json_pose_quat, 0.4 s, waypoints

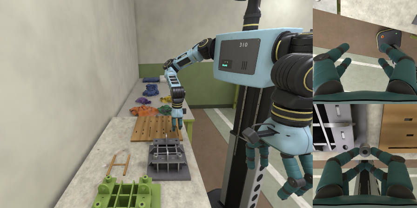R 307 -188 122, 0 0 -100, -44 -90 0, 18, tips 18 -16 130, 19 17 131, -19 6 127, -19 -6 127. L 422 378 312, 0 0 -100, -24 -97 0, 63, tips 19 39 131, 19 -40 131, -19 -40 131, -19 40 131. Base. Camera 757 512 583, -39 -85 -35, -90 43 -3
{"right": {"position": [0.307, -0.188, 0.122], "rotation": [0.000, 0.974, -0.227, -0.001], "gripper": 0.018, "thumb": [0.018, -0.016, 0.130], "index": [0.019, 0.017, 0.131], "middle": [-0.019, 0.006, 0.127], "ring": [-0.019, -0.006, 0.127]}, "left": {"position": [0.422, 0.378, 0.312], "rotation": [0.002, -0.993, 0.121, 0.001], "gripper": 0.063, "thumb": [0.019, 0.039, 0.131], "index": [0.019, -0.040, 0.131], "middle": [-0.019, -0.040, 0.131], "ring": [-0.019, 0.040, 0.131]}, "base": [0.000, 0.000, 0.000]}

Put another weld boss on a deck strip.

{"right": {"position": [0.321, -0.132, 0.106], "rotation": [-0.002, 0.974, -0.227, 0.001], "gripper": 0.002, "thumb": [0.018, -0.003, 0.125], "index": [0.019, -0.004, 0.121], "middle": [-0.019, -0.003, 0.122], "ring": [-0.019, 0.003, 0.122]}, "left": {"position": [0.422, 0.379, 0.311]}}
